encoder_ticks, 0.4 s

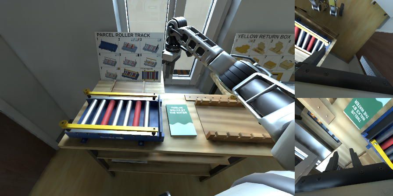R joints 74 32 -51 64 -117 110 163, 564 -279 147, 0 0 -100, -64 77 0, 35. L joints 151 62 -123 103 -60 107 -141, 361 328 339, 0 0 -100, -3 100 0, 110. Torso joints 420. Base. Head -17 44. Camera 119 -24 448, 69 -21 -69, -29 -96 0
2893,2413,1466,2776,719,3299,3899,35,3769,2757,652,3215,1370,3268,441,110,420,0,0,2048,1855,2543

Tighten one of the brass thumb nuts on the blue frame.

2903,2513,1405,2828,796,3266,3600,38,3744,2711,621,3200,1375,3205,726,102,421,0,0,2048,1854,2543
